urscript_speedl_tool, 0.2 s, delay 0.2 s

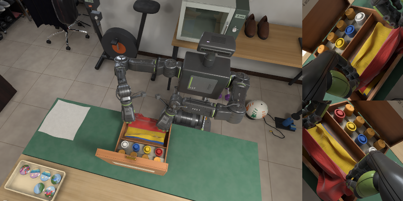R -97 1004 506, 6 98 21, 9 20 -97, 0, tips 15 37 123, 21 48 125, 3 44 124, -12 47 122, -27 49 109. L 76 1001 464, 5 98 21, 57 -20 80, 0, tips 18 -38 122, 22 -50 125, 7 -46 125, -13 -47 121, -28 -49 109. Base. Camera 1864, 1 84 54, 100 -1 0

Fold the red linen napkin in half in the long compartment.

speedl(in_tool([-0.015, 0.045, 0.017, 0.30, 0.11, 0.00]), a=5) # right
rq_move(255) # right
set_thumb([0.000, 0.000, 0.000]) # right
set_index([0.000, 0.000, 0.000]) # right
set_middle([0.000, 0.000, 0.000]) # right
set_ring([0.000, 0.000, 0.000]) # right
set_little([0.000, 0.000, 0.000]) # right
speedl(in_tool([-0.018, -0.045, 0.017, -0.31, 0.12, 0.00]), a=5) # left
rq_move(255) # left
set_thumb([0.000, 0.000, 0.000]) # left
set_index([0.000, 0.000, 0.000]) # left
set_middle([0.000, 0.000, 0.000]) # left
set_ring([0.000, 0.000, 0.000]) # left
set_little([0.000, 0.000, 0.000]) # left
set_base([0.000, 0.000, 0.00])
